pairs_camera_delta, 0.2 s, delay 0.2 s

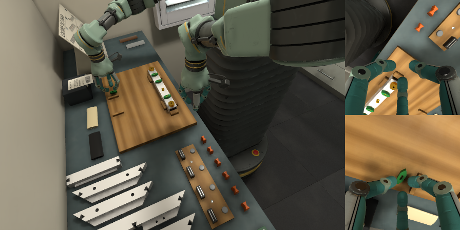R -286 -130 852, 8 64 77, 22 74 -64, 21, tips 0 -19 146, 16 9 146, -16 9 146. L 77 -43 632, 8 64 77, 1 77 -64, 26, tips 0 21 147, 18 -11 147, -18 -11 146. Base. Camera 1368, -8 -64 -77

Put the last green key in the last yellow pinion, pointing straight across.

R: position x=+2 y=+15 z=+17 rotation rx=+0.2 ry=+0.1 rz=+0.2 grip=+3 thumb thumb_x=+0 thumb_y=-1 thumb_z=+1 index index_x=+2 index_y=+0 index_z=+1 middle middle_x=-1 middle_y=+1 middle_z=+1 | L: position x=+0 y=+0 z=+0 grip=-1 thumb thumb_x=+0 thumb_y=+0 thumb_z=+0 index index_x=-1 index_y=+0 index_z=+0 middle middle_x=+1 middle_y=+0 middle_z=+0 | base forward=+0 left=+0 turn_left=+0.0
